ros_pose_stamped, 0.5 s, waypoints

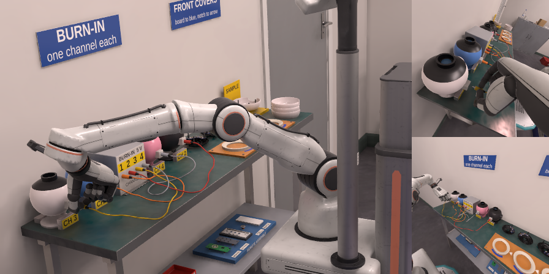R 592 420 858, 31 0 -95, 0 -100 0, 0, tips 25 53 154, 26 79 157, 9 64 89, -14 62 79, -31 60 72. Base. Camera -492 1557 1537, 49 -82 -31, -87 -49 -7
pose: {position: {x: 0.5921, y: 0.4198, z: 0.8579}, orientation: {x: 0.988, y: 0.000, z: 0.156, w: 0.001}}
gripper: {position: 0.0000}
thumb: {thumb_x: 0.0250, thumb_y: 0.0534, thumb_z: 0.1541}
index: {index_x: 0.0264, index_y: 0.0791, index_z: 0.1565}
middle: {middle_x: 0.0095, middle_y: 0.0640, middle_z: 0.0891}
ring: {ring_x: -0.0145, ring_y: 0.0617, ring_z: 0.0793}
little: {little_x: -0.0313, little_y: 0.0597, little_z: 0.0722}
base: {forward: 0.0000, left: 0.0000, turn_left: 0.000}

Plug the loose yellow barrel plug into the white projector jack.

pose: {position: {x: 0.6063, y: 0.4233, z: 0.8599}, orientation: {x: 0.991, y: 0.000, z: 0.137, w: 0.000}}
gripper: {position: 0.0005}
thumb: {thumb_x: 0.0249, thumb_y: 0.0586, thumb_z: 0.1520}
index: {index_x: 0.0270, index_y: 0.0730, index_z: 0.1534}
middle: {middle_x: 0.0095, middle_y: 0.0640, middle_z: 0.0881}
ring: {ring_x: -0.0150, ring_y: 0.0615, ring_z: 0.0793}
little: {little_x: -0.0302, little_y: 0.0587, little_z: 0.0727}
base: {forward: -0.0002, left: 0.0000, turn_left: 0.000}
